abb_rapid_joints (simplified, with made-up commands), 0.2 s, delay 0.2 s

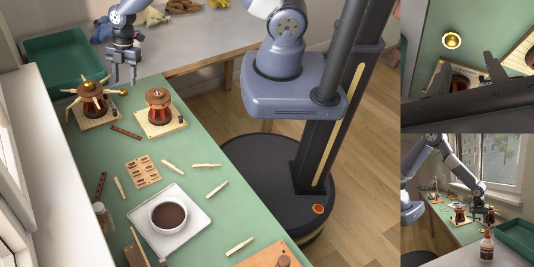R joints 9 58 77 21 46 -98, 580 -24 74, 7 25 -97, -96 28 1, 54. Torso joints 464. Base. Camera 302 968 833, 1 -70 -72, -100 -2 1
MoveAbsJ [9.1,58.3,76.5,21.4,45.8,-98.2], v10, fine, tool0;
g_MoveTo 53.5;
Set_torso [463.6];
Set_base [0.0,0.0,0.0];

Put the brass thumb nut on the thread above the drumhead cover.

MoveAbsJ [10.7,63.0,71.2,21.1,46.6,-99.4], v150, fine, tool0;
Set_base [0.0,0.1,0.0];
